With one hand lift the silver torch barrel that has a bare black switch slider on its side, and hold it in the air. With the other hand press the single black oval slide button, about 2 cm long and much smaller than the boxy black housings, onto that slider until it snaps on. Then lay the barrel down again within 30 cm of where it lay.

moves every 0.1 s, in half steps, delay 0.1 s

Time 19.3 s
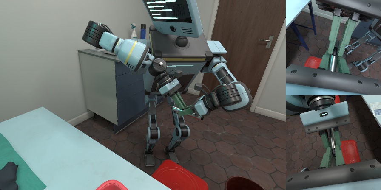C527 R549592403556574462444500417012e449520434 L547598404438566542556500583023e630589436

R500516500
R500516500
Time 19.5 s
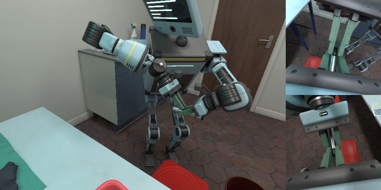C527 R549593403556573462444500417012e449520433 L547598404438566542556500583023e630589436

R500516500
hold
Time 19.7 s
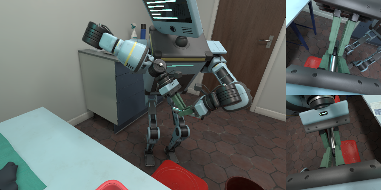C527 R549593403557573462444500417012e449521433 L547598404438566542556500583023e630589436

hold
hold
R500506498
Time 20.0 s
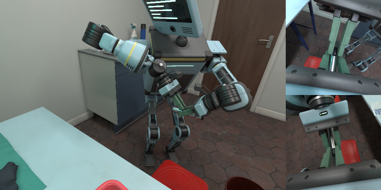C527 R549593403557573462444500417012e449521433 L547598404438566542556500583023e630589436

R500498498
R500494498
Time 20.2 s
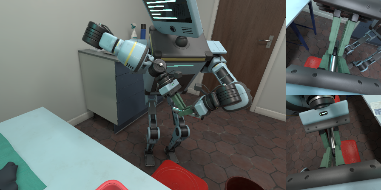C527 R549593403556574463444500417012e449520433 L547598404437566542556500583023e630589436

R500492498
R500492498
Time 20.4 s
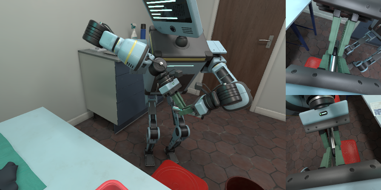C527 R549592403556574463444500417012e449519434 L547597404437565542556500583023e630589436

R500494498
R500494498
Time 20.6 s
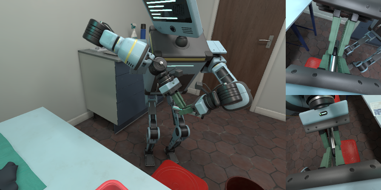C527 R549591403556574463444500417012e449518434 L547596404437565542556500583023e630589436

hold
hold
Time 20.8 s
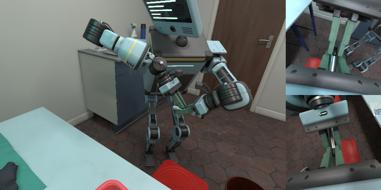C527 R549591403556575463444500417012e449518434 L547596404437565542556500583023e630589436

hold
R500500500500500500500
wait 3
R500498500500500500516
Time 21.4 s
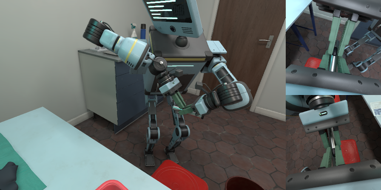C527 R549591403555575463444501417012e450518435 L547596404437565542556500583023e630589436

hold
hold
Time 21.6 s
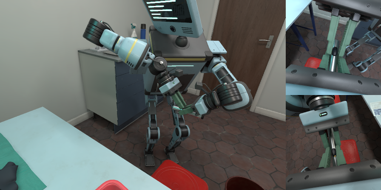C527 R549591403555575463444501417017e450518435 L547597404437565542556500583023e630589436

hold
R500502502500500500512
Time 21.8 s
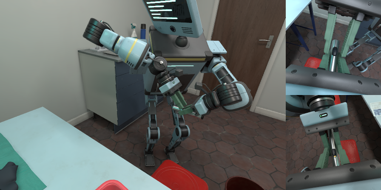C527 R549591403556575463444500417028e450517435 L547597404437565542556500583023e630589436

R493500505502500502500
R482500512501500504500e485504508
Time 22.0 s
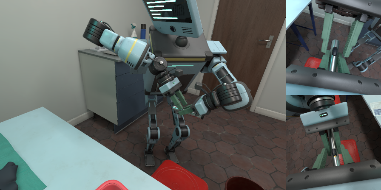C527 R549591403555575463444501417040e450517435 L547597404437565542556500583023e630589436

R478506515503500506500e477518505
R478518515505500507500e482522500
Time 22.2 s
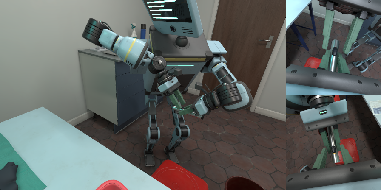C527 R547591405554576464444500417040e448517436 L547597404437565542556500583023e630589436

R485526510
R493526505502500502494
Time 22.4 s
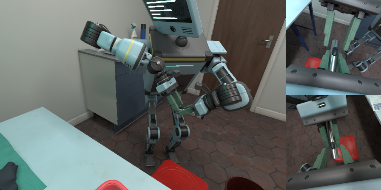C527 R545593406552578465444500417040e446520436 L547597404437565542556500583023e630589436

R497520504
R498510500
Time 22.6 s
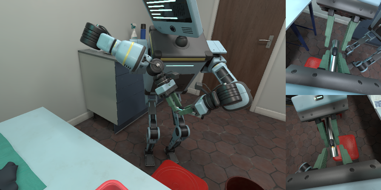C527 R544596407552578466444500417034e446521435 L547597404437565542556500583023e630589436

R498506500
R500502500
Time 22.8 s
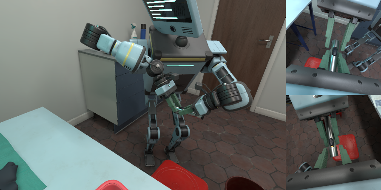C527 R544597407552579466444500417034e446522435 L547597404437565542556500583023e630589436

hold
R500500500500500500466
R500500500
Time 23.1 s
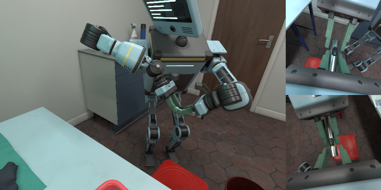C527 R544597407552579466444500417034e446522434 L547597404437565542556500583023e630589436

hold
hold
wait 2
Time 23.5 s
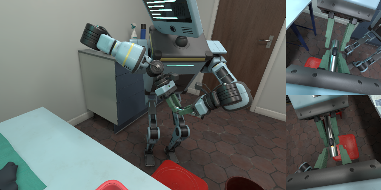C527 R544597407552579466444500417027e446522434 L547597404437565542556500583023e630589436

hold
hold
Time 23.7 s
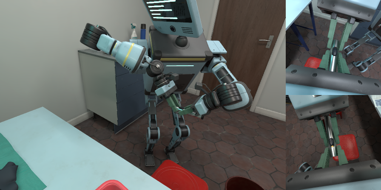C527 R544597407552579466444500417022e446522434 L547597404437565542556500583023e630589436

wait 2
L500500500500500500518
hold
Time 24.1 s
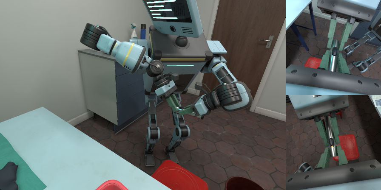C527 R544597407552579466444500417022e446522434 L547597404437565542556500583023e630589436

hold
hold
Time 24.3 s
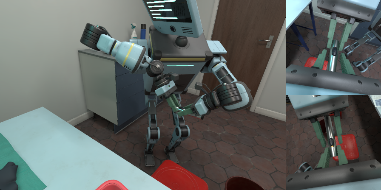C527 R544597407551579466444500417022e446522434 L547597404437565542556500583041e630589436

L502496498500500500516
L509480495
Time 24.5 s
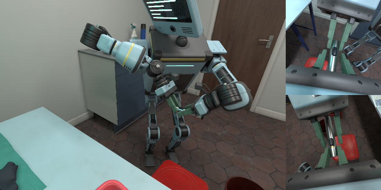C527 R544597407551579466444500417022e446522434 L547597404437565542556500583047e630589436

R494500503 L520464489500500500514
R471500508 L533450478
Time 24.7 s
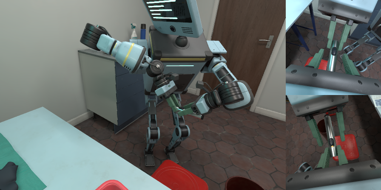C527 R544597407551579466444500417022e446522434 L549594403437565542556500583063e630588436

R443500506500502500500 L545440470500500500512
R418500495500510500500e424526556 L556438461e520440487
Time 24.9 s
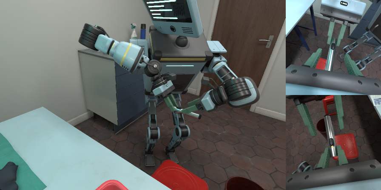C527 R541597407551579466444500417022e443523436 L551590402437565542556500583068e631584435

R403502483500516500500e418540568 L560444460e522436489
R398504476500520500500e419546574 L560454460e519440493
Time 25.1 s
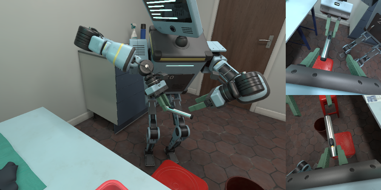C527 R530597407550578463440500420022e435525442 L559582396437565542556500583080e633578433

R394504475500524502500e425556577 L553464465e515446494
R394504481500526502500 L540476473e508460497
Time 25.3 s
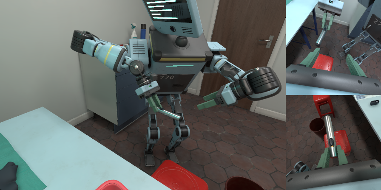C527 R519597404547578460434501425022e426530450 L565577392437565542556500583080e635572432

R393504485500526500500 L527486481
R394506492500526500500 L513494492
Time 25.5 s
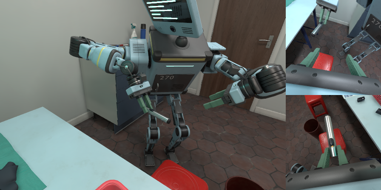C527 R508598402543579455428500431022e418538459 L569575390437565543556500583080e636567432

R393506497500526502500
R395506504500526502500
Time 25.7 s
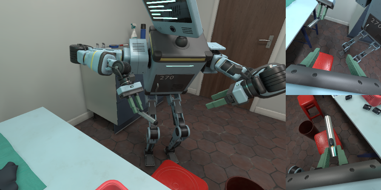C527 R496599402539578451421501438022e412549469 L570574389437565543556500583080e636566432

R394508510500528502500e494638590
R391512515500530502500e508618590
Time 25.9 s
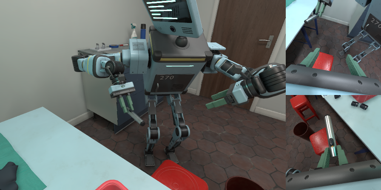C527 R488599402535578449417500444022e409564479 L570574389437565543556500583080e636566432

R390514519502534502500e517596583
R392514522502536500500
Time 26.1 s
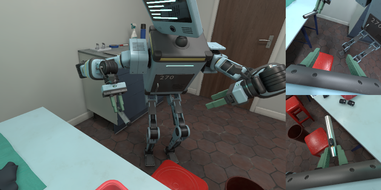C527 R474601404528578445410500456022e410577489 L570574389437565543556500583080e636566432

R394514520500536502500
R399520516500536502500
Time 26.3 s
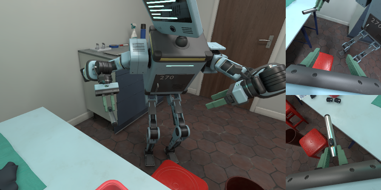C527 R463602407521579442405501467022e413587497 L570574389437565543556500583080e636566432

R401522513500538502500
R402524507502538502500
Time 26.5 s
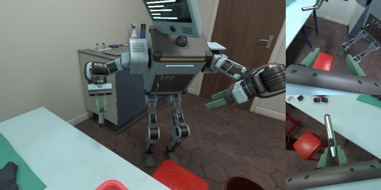C527 R452604408513579440402501480022e416593504 L570574389437565543556500583080e636566432

R403528501502538500500
R406532495500536500500
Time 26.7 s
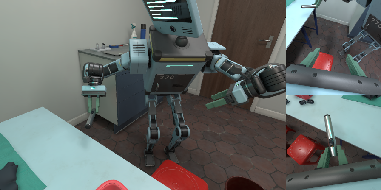C527 R442607409504579439400500494022e418595509 L570574389437565543556500583080e636566432

R412538492500536500500
R420548491500534502500
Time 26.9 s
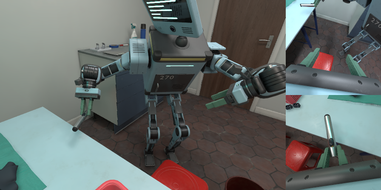C527 R434610409498579439400501504022e419597511 L570574389437565543556500583080e636566432

R437552491500526502500
R462548495500514500500e513520508
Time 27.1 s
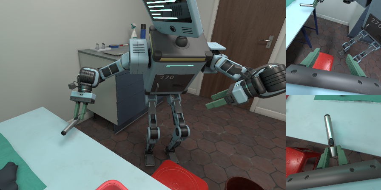C527 R423617407488579440402500519022e420598512 L570574389437565543556500583080e636566432

R482540498
R494526499
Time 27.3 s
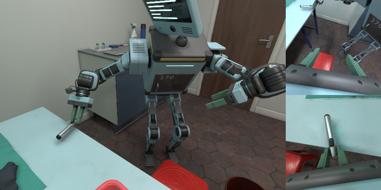C527 R420622407486579441403500523022e421600513 L570574389437565543556500583080e636566432

R498516500
R500508500
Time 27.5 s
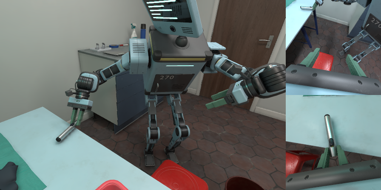C527 R420624407486579441403500523022e422601514 L570574389437565543556500583080e636566432

R502506500
hold
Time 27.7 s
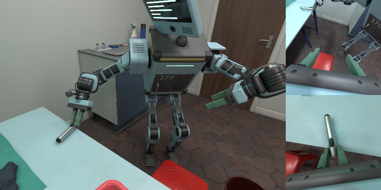C527 R420625407486579441403500523022e422601514 L570574389437565543556500583080e636566432

R500500500
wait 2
R500500500500500500518
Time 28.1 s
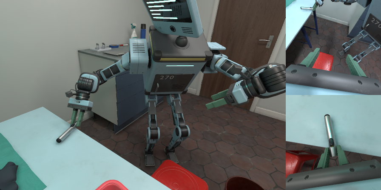C527 R420625407486579441403500523022e423601514 L570574389437565543556500583080e636566432

hold
hold
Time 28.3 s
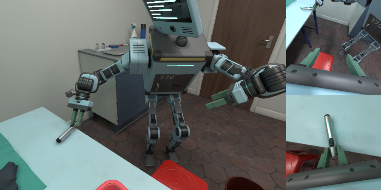C527 R420625407486579441403500523026e423601514 L570574389437565543556500583080e636566432

hold
R500494500500500500516
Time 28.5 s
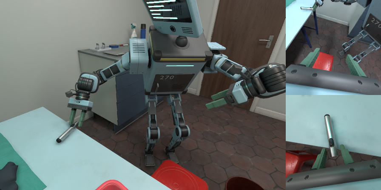C527 R420625407486579441403500523040e423601514 L570574389437565543556500583080e636566432

R501480504
R503462510500500500514
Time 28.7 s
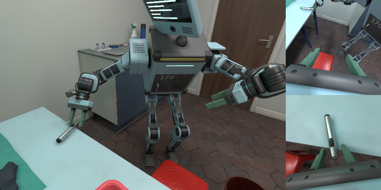C527 R420625407486579441403500523054e422601514 L570574389437565543556500583080e636566432

R505446521
R508434529500500500512
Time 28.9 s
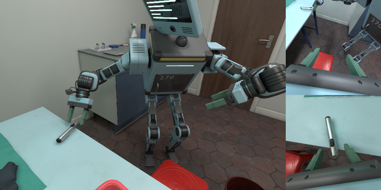C527 R420621408486579441403500523068e422600514 L570574389437565543556500583080e636566432

R509428540
R510430546500500500500
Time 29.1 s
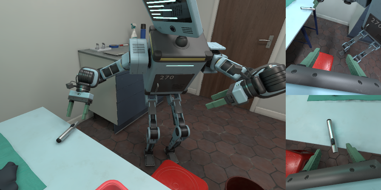C527 R421616410486579441403500523074e421599515 L570574389437565543556500583080e636566432

R510440546e504504513
R510452542
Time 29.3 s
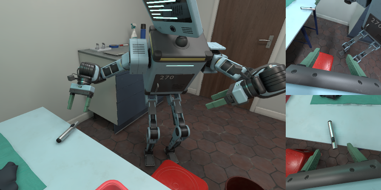C527 R422606416486579440403500523080e421598517 L570574389437565543556500583080e636566432

R508466533
R505478523
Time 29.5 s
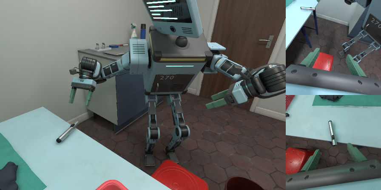C527 R423600421486579440403500523080e422599518 L570575389437565543556500583080e636566432

R502490512
hold
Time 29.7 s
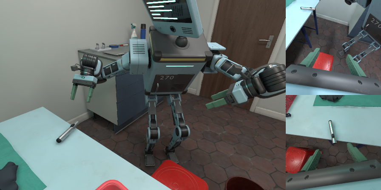C527 R424598423486579440403500523080e422599519 L570574389437565543556500583080e636566432

hold
hold
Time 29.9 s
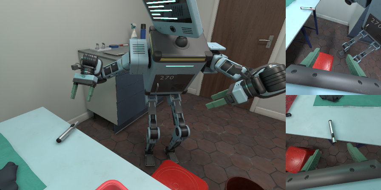C527 R424598424486579441403500523080e422599519 L570574389437565543556500583080e636566432

hold
hold
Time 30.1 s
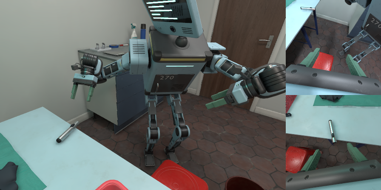C527 R424598424486579441403500523080e422599519 L570574389437565543556500583080e636566432

hold
hold
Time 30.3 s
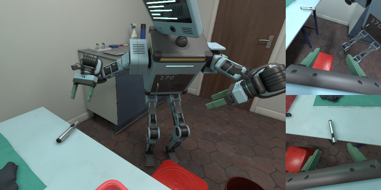C527 R424598424486579441403500523080e422599519 L570574389437565543556500583080e636566432

hold
hold
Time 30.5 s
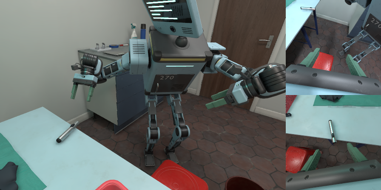C527 R424598424486579441403500523080e422599519 L570574389437565543556500583080e636566432

done
